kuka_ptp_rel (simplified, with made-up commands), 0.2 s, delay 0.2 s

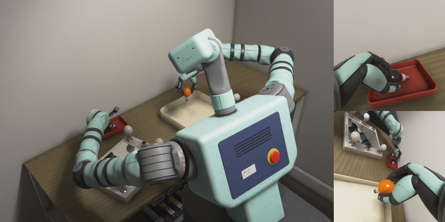R joints 86 80 -52 110 120 -68 3, 575 -182 181, 0 0 -100, 43 90 0, 28, tips 13 19 104, 18 60 105, 3 59 105. L joints 70 43 -39 78 57 -56 83, 747 130 39, 12 -53 -84, -97 -23 0, 29, tips 13 -18 105, 18 -60 105, 3 -59 105. Torso joints 52. Base. Camera -425 576 995, 68 -44 -59, -57 -82 -4

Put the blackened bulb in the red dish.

R: GRIP(13.4)
L: PTP_REL {A1 -0.62, A2 0.24, A3 0.06, A4 -0.09, A5 -0.09, A6 0.79, A7 -0.62}
L: GRIP(13.7)
L: SET_thumb({thumb_x -1.5, thumb_y 0.2, thumb_z -0.7})
